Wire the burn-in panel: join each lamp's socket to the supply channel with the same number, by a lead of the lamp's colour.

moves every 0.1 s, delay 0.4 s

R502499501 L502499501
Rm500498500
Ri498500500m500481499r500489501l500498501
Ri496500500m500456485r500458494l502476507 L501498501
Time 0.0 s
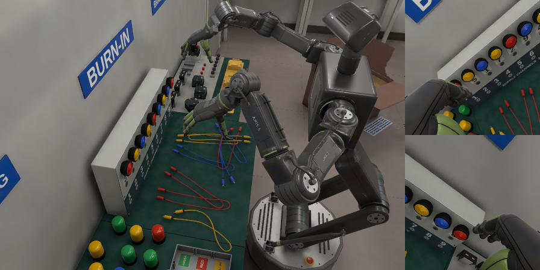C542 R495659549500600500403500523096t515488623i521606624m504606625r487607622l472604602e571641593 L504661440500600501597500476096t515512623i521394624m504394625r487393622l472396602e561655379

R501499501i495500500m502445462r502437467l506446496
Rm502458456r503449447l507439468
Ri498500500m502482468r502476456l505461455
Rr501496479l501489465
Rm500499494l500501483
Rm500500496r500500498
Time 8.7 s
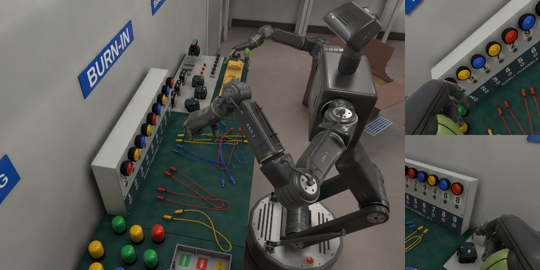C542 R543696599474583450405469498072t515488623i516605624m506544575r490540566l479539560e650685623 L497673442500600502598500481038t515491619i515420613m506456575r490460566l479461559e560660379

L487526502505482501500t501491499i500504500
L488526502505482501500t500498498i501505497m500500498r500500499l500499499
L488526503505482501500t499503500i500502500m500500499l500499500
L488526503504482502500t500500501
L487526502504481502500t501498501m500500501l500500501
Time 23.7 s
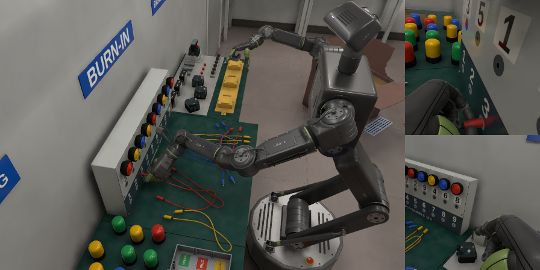C542 R543696599474582450405469498072t515488623i516605624m506544575r490540566l479539560e650685623 L443745465432573512518501598000t516463605i519442608m506456568r490458559l479459553e538695438

L530479493500503497500i500501500e503494468
L530476493499505493500r500500499
L526478492499505492500
L522482491499504493500
L516488488499504495500
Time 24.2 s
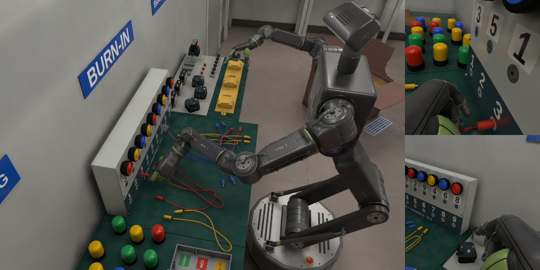C542 R543696599474582450405469498072t515488623i516605624m506544575r490540566l479539560e650685623 L453738463433573513520500598011t518471607i518435608m506457574r490460567l479461559e540695425

L512493484499504495500
L508498480499504495500
L504502476499504495500
L500508474498504494500
L499512474498504494500e506493484
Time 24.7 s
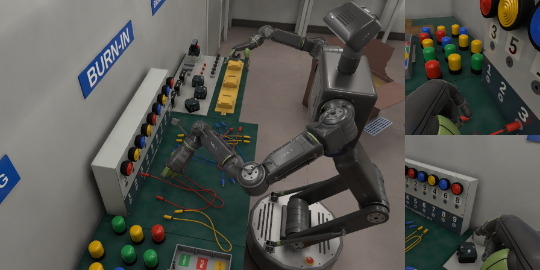C542 R543696599474582450405469498072t515488623i516605624m506544575r490540566l479539560e650685623 L463730459442580516527500596010t518471607i518435608m506457574r490460566l479461559e542691412

L498516477498504494500e506496487
L498518481498504495500e505500492
L500522487499504495500
L500523491499503496500
L500520496
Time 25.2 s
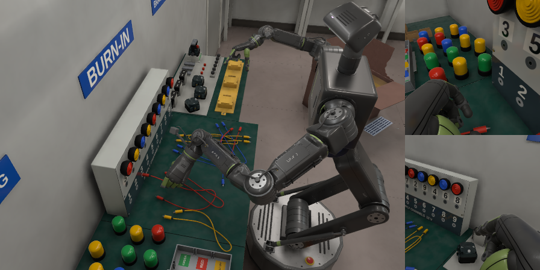C542 R543696599474582450405469498072t515488623i516605624m506544575r490540566l479539560e650685623 L464736445453587517535500594010t518471607i518435608m506457574r490460566l479461559e546689403

L501515499
L501508500
hold
hold
hold
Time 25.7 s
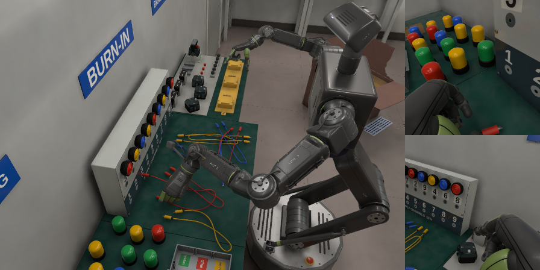C542 R543696599474583450405469498072t515488623i516605624m506544575r490540566l479539560e650685623 L464747442459590518539499592010t518471607i518435608m506457574r490460566l479461559e548691403

hold
hold
L501499500
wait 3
L497502501500502500500
L494506502499503500500
L492509502499503500500
L493510502500504500500
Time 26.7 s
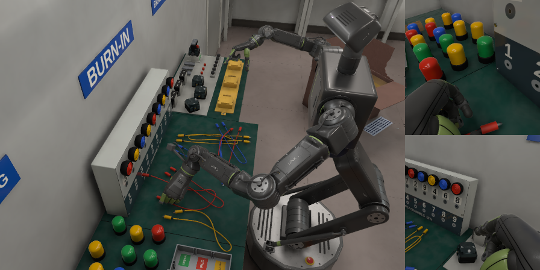C542 R543696599474583450405469498072t515488623i516605624m506544575r490540566l479539560e650685623 L464748442459590518539500592010t518471607i518435608m506457574r490460566l479461559e548692403

L494510501500503500500
L496510501500502500500
L499510501
L500508499
L500504499500500500500
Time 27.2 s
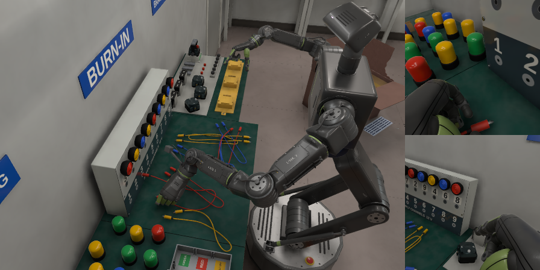C542 R543696599474583450405469498072t515488623i516605624m506544575r490540566l479539560e650685623 L460753443460590519544500590010t518471607i518435608m506457574r490460566l479461559e547694406

hold
hold
Lt499499500
L501501499t499496500i500505500
hold
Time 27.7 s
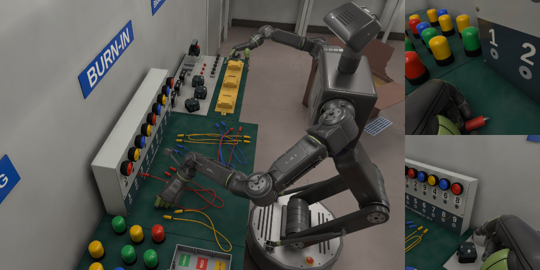C542 R543696599474582450405469498072t515488623i516605624m506544575r490540566l479539560e650685623 L460756444461590520545500589010t518471606i518435608m506457574r490460566l479461559e547695408

Lt500496500i501505500
Li501505500
Li501505500
Lt499498500i500505500
Lt499500500i500501499
Lt500497498i500503497m500500498r500500498l500500499
Lt500494497i501505496m500500497r500500497l501500497
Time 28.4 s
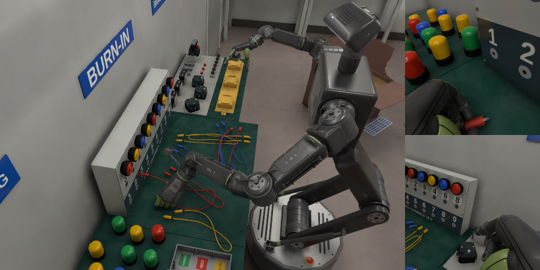C542 R543696599474582450405469498072t515488623i516605624m506544575r490540566l479539560e650685623 L460756444461590520545500589003t518467606i519442608m506457574r490460566l479461559e547695408

Li501506497m500500497
Lt500494497i501507497m500500497r500500497l501499497
Lt500494498m500500497r500500497l501499497
Li501507497m500500497
Lm500500497r500500497l500500498
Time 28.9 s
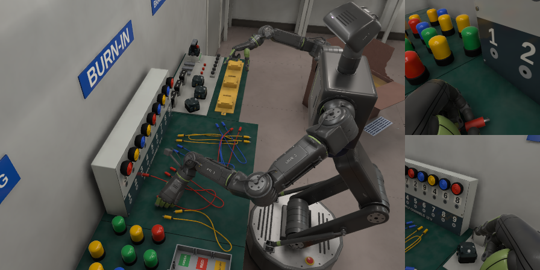C542 R543696599474582450405469498072t515488623i516605624m506544575r490540566l479539560e650685623 L460756444461590519545500589001t518465605i519443607m507457571r490460564l479461557e547695408

hold
Lm500500497r500499497l500500498
hold
Lt500493497m500500497r500499498l500499498
hold
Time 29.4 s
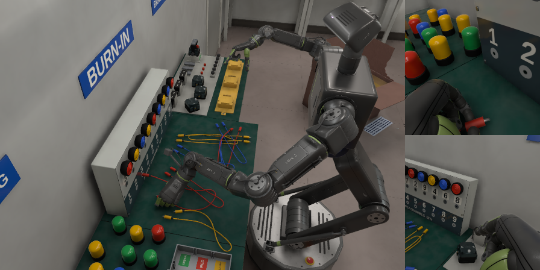C542 R543696599474582450405469498072t515488623i516605624m506544575r490540566l479539560e650685623 L460756444461590519545500589000t518465605i519444607m507456566r490459558l479460553e547695408

Lt501492496i502509496m500499499r500499499l500499499
L500496499t501486493i503513492
L500490499t501485492i503515491r499499499l500499500
L499480500i502514492m500499499r499499499e497490496
L500474499500499501500t501490495i502510495l500499499e497488494
L501470497501497502500t500493497i501508497r500499499e498489493
L501469496502495504500e500491493
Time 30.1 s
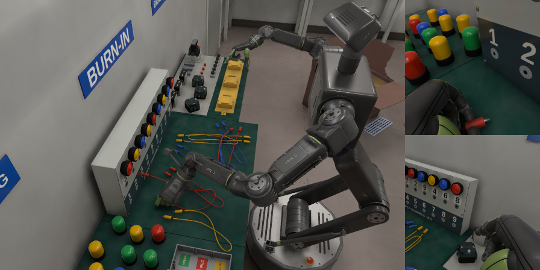C542 R543696599474583450405469498072t515488623i516605624m506544575r490540566l479539560e650685623 L459754444461590519545500589000t518465606i519444607m507456564r490458557l478459551e546694407

L500469494502494505500t501492496i501508496e500491494
L499473491502493505500
L499476489502494505500
L499477487502494505500
L499480484502494504500
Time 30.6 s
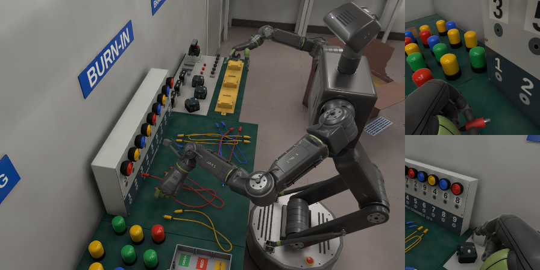C542 R543696599474583450405469498072t515488623i516605624m506544575r490540566l479539560e650685623 L459738442454587518538501592001t518465606i519444609m507455563r490457556l478458550e546689403

L498482483501494504500
L495484482501494504500
L493486484501495504500
L490487487501495504500
L487488491501496504500
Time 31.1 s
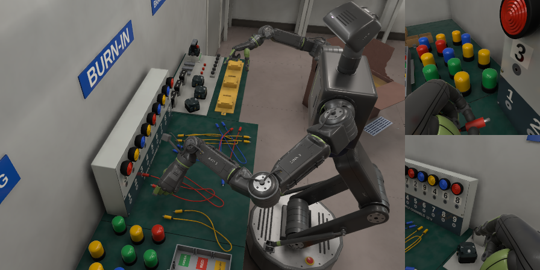C542 R543696599474583450405469498072t515488623i516605624m506544575r490540566l479539560e650685623 L457727434445582515527501596001t518465606i519444608m507455563r490457556l478458550e547686399

L484490496501497502500
L483492500500499501500
L485494502e491495511
L489495502
L495497500
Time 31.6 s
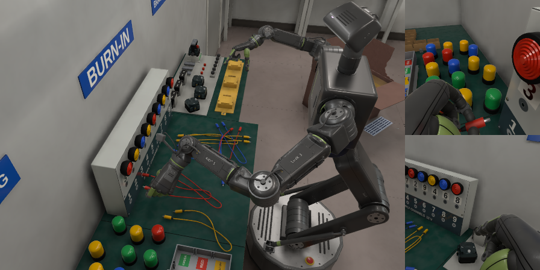C542 R543696599474583450405469498072t515488623i516605624m506544575r490540566l479539560e650685623 L450721429440579512520500598001t518465606i519444608m507455563r490457556l478458550e546684401

hold
hold
hold
L496501500
L492502501
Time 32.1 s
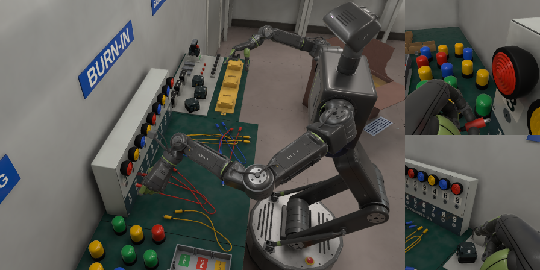C542 R543696599474583450405469498072t515488623i516605624m506544575r490540566l479539560e650685623 L445720430440579512520500598001t518465606i519444608m507455563r490457556l478458550e543683405

L490502501
L491502500
L491501500
L492500501
L493500501
L495499500
